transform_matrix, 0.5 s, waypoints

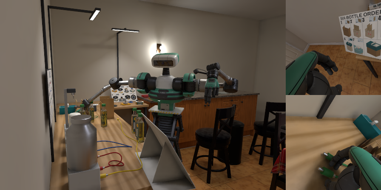R 183 -839 17, 1 -5 -100, -24 -97 4, 31, tips 15 24 124, 24 70 125, 6 70 126, -10 40 66, -22 39 59. L 441 380 356, 1 -1 -100, -100 -3 -1, 31, tips 15 -24 124, 24 -70 126, 6 -70 126, -10 -40 66, -21 -39 60. Base. Camera 1588 453 547, -91 -39 -15, -39 92 1
right matrix: 0.972 -0.237 0.008 0.183 -0.236 -0.971 -0.048 -0.839 0.020 0.045 -0.999 0.017; gripper: 0.031; thumb: 0.015 0.024 0.124; index: 0.024 0.070 0.125; middle: 0.006 0.070 0.126; ring: -0.010 0.040 0.066; little: -0.022 0.039 0.059
left matrix: 0.030 -1.000 0.006 0.441 -1.000 -0.030 -0.006 0.380 0.007 -0.006 -1.000 0.356; gripper: 0.031; thumb: 0.015 -0.024 0.124; index: 0.024 -0.070 0.126; middle: 0.006 -0.070 0.126; ring: -0.010 -0.040 0.066; little: -0.021 -0.039 0.060
base: 0.000 0.000 0.000

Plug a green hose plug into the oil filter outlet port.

right matrix: 0.972 -0.236 0.008 0.184 -0.236 -0.971 -0.050 -0.839 0.019 0.047 -0.999 0.017; gripper: 0.023; thumb: 0.015 0.028 0.124; index: 0.024 0.066 0.125; middle: 0.006 0.064 0.126; little: -0.021 0.040 0.058
left matrix: 0.030 -1.000 0.006 0.441 -1.000 -0.030 -0.007 0.381 0.008 -0.006 -1.000 0.356
